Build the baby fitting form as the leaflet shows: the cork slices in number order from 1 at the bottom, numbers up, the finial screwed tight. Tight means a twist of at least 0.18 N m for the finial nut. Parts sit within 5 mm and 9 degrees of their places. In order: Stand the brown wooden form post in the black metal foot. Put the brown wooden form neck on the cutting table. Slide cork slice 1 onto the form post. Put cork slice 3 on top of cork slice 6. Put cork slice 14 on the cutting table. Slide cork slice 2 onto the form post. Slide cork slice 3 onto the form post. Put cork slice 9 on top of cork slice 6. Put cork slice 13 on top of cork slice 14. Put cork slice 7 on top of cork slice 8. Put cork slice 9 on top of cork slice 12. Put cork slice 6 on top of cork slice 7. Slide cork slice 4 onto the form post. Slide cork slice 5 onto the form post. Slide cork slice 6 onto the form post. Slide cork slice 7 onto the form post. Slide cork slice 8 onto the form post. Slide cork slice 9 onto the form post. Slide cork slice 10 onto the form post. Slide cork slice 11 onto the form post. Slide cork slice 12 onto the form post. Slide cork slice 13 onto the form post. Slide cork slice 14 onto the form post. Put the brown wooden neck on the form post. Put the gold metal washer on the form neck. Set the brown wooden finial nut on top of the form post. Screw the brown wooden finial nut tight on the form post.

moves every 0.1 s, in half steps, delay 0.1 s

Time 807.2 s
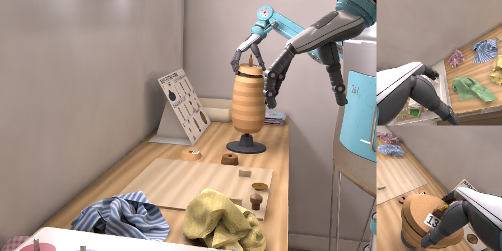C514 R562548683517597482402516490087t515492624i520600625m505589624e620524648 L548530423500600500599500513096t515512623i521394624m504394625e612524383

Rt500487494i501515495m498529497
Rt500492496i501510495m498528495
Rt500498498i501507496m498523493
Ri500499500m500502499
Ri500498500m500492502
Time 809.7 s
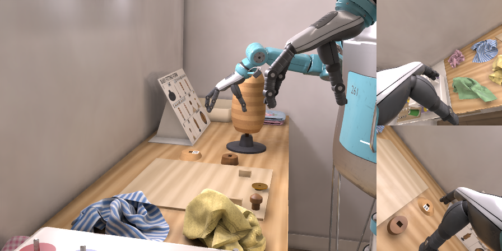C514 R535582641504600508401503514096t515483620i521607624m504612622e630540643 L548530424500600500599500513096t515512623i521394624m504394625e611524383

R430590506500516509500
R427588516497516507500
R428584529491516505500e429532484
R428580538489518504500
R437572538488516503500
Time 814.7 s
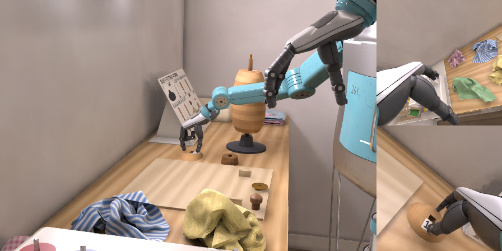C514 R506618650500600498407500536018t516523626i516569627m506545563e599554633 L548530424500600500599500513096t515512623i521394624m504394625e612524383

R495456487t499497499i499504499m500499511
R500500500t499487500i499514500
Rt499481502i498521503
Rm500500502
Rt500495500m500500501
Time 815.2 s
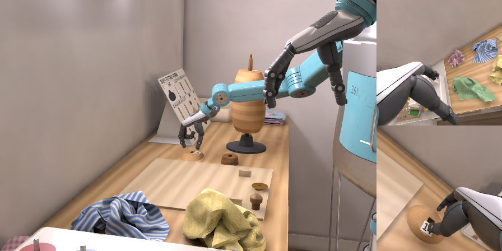C514 R506615650500600498407500536026t515518624i515575625m506543574e600553634 L547530424500600500599500513096t515512623i521394624m504394625e612524383

hold
Rt500501500i500499500
R500500500505496498500t500496500i500504500
R501498498512492497500t500490500i500510500
R499496497518488495500t500484500i500516500
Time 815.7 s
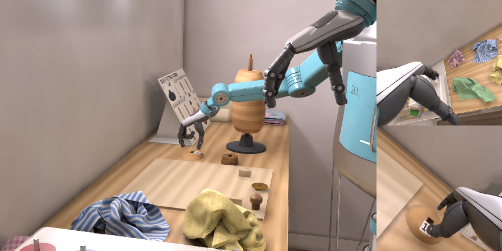C514 R506615650500600501406500535032t515515624i515579625m506543574e600552634 L547530424500600500599500513096t515512623i521394624m504394625e612524383

R499498497523486493500t500484500i500515500
R499498497522486494500
R502498496519488496500t500495500
R501498498512492497500
hold
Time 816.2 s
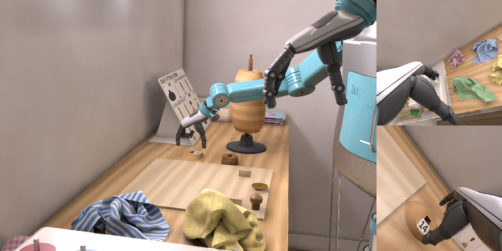C514 R506614649504598519403499524058t515497624i515596625m506543574e599552635 L547530424500600500599500513096t515512623i521394624m504394625e612524383

hold
R500502500501502498500
R503512497501510498500
R508524497500518500500
R508538497500518500500
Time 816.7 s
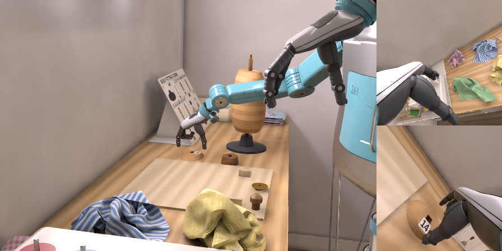C514 R507616649506598520404500528058t515497625i515596625m506543574e598553634 L547530424500600500599500513096t515512623i521394624m504394625e612524383

R505546498500512500500
R501530498
hold
R500502500
hold
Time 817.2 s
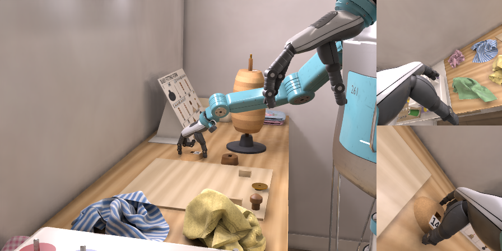C514 R507623649507598520406500535058t515497625i515596625m506543574e597557630 L547530424500600500599500513096t515512623i521394624m504394625e612524383

Rt500502500i500496500
Rt500508500i500491500
Rt500511500i500487500
Rt500511500i500487500
Rt500503500i500495500
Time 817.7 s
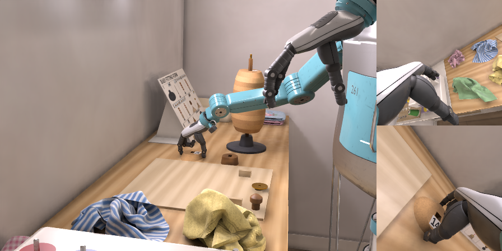C514 R507623649507598520406500534048t515503624i515588625m506543574e597558630 L547530424500600500599500513096t515512623i521394624m504394625e612524383

Rt501515500i501484500m500500497
Rt501526499i502474498
Rt501531498i502470497m500500497
Rt502532497i503469496m500500497
Rm500500497
Rm500500497
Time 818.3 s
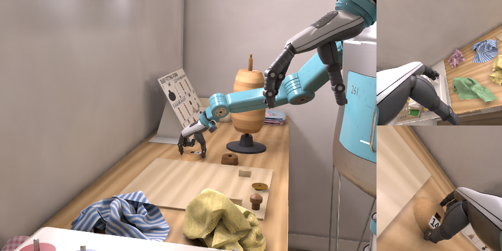C514 R507623649507598520406500534046t515504625i515587625m506543570e597558630 L548530424500600500599500513096t515512623i521394624m504394625e612524383

Rm500500497
hold
Rm500500497
R501500498
R500498500m500500497
R500496500
R499494502
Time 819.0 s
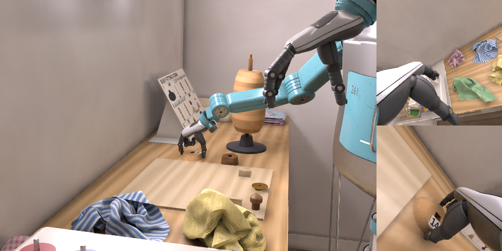C514 R508623649507598520406500534046t515504625i516587625m506543565e598557630 L547530424500600500599500513096t515512623i521394624m504394625e612524383

R500490500m500501499
R500488500
R500488500
R499486502
R499484502
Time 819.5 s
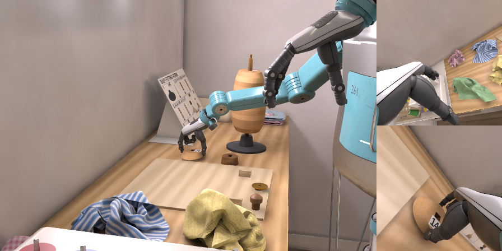C514 R508621649507598520406500534047t515504625i516587626m506544563e598557631 L547530424500600500599500513096t515512623i521394624m504394625e612524383

R500484500
R499486497
R500488500
R500488500
R500488500
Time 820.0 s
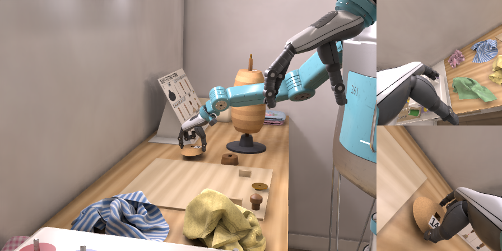C514 R507617649507598520406500534047t515504625i516586626m506544563e598555632 L547530424500600500599500513096t515512623i521394624m504394625e612524383

R500490500
R500492500
hold
hold
hold
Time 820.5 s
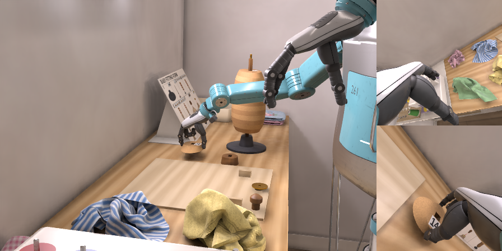C514 R507614649507598520406500534046t515504625i516586626m506544563e599554633 L547530424500600500599500513096t515512623i521394624m504394625e612524383

R502500501
R503500499
R506500496
R511500494
R517498492
R519500491
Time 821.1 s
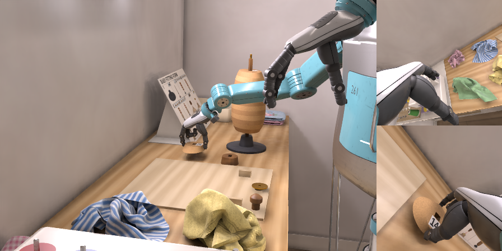C514 R509614648507598520406500535046t515504625i516586626m506544563e600554634 L547530424500600500599500513096t515512623i521394624m504394625e612524383

R523500488
R526500485
R531500483
R534500482
R537500481
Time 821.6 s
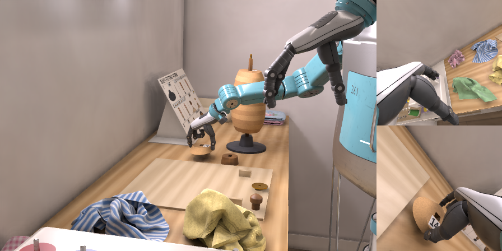C514 R516614644507598520406500534046t515504625i516586626m506544563e606553636 L547530424500600500599500513096t515512623i521394624m504394625e612524383

R542500479
R543500477501500498500e532486512
R542500479
R542500479
R542502479500500500500
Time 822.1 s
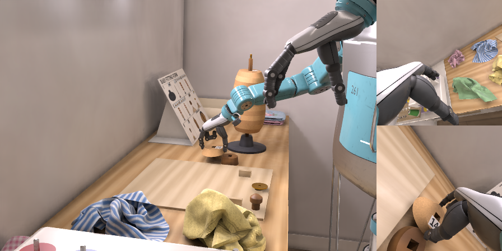C514 R527614639507598520406500534046t515504625i516586626m506544563e615550639 L547530424500600500599500513096t515512623i521394624m504394625e612524383

R538502479
R534500482
R528500486
R525500489503500499500
R520500489
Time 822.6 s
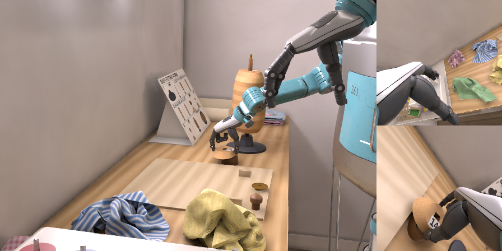C514 R537614634507598521406499534046t515504625i516586626m506544563e623549639 L547530424500600500599500513096t515512623i521394624m504394625e612524383

R517502492
R509500495
R506500496
hold
hold
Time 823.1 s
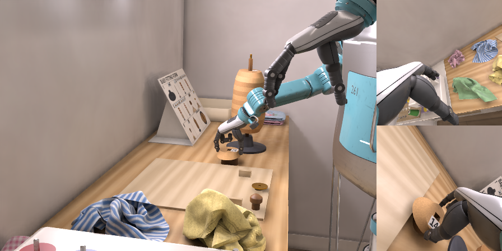C514 R540614632507597522406500534046t515504625i516586626m506544563e626549638 L547530424500600500599500513096t515512623i521394624m504394625e612524383

hold
R500502500
R500504500
R500506500
hold
R500502500t503532496m500501500
hold
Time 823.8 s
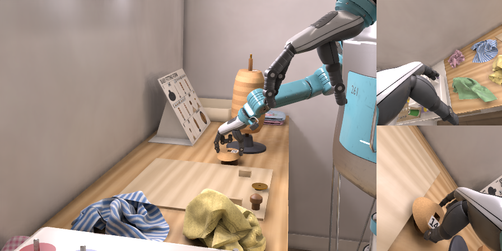C514 R540615632507597522406500534046t515504625i516586626m506544563e626550638 L547530424500600500599500513096t515512623i521394624m504394625e612524383

hold
R500502500t501516500i500485499
R500504500t499500500i500499500m500499500
R500502500t499499500i500501500
Rt500498500i501501500
R500500500t500498500i500501500
R500498500t500498500i500502500
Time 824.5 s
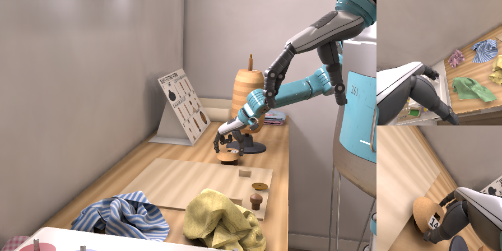C514 R540616632507597522406500534050t515502624i516588625m506544563e626550638 L547530424500600500599500513096t515512623i521394624m504394625e612524383

Ri500502500
Ri500502500m500500501
Rt500501500i500503500m500499505
Rm500500506
R500498500497500501500t500498500i500504500m500500506
R501484503493500501500t500492500i500508500m500500506
